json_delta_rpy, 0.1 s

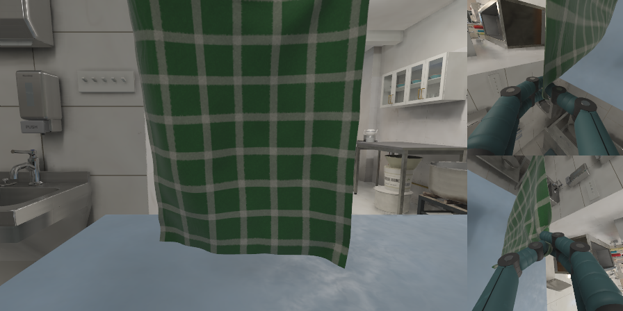R 477 -134 1334, 52 68 -51, 70 0 72, 0, tips 0 1 144, 12 0 146, -12 7 149. L 478 135 1335, 75 11 -65, -66 0 -75, 0, tips 0 7 146, 12 0 147, -12 -4 147. Base. Head 0 7. Camera 201 0 1109, 99 0 -12, 0 -100 0

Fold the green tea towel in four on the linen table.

{"base": {"forward": -26.4, "left": 0.0, "turn_left": 0.0}}
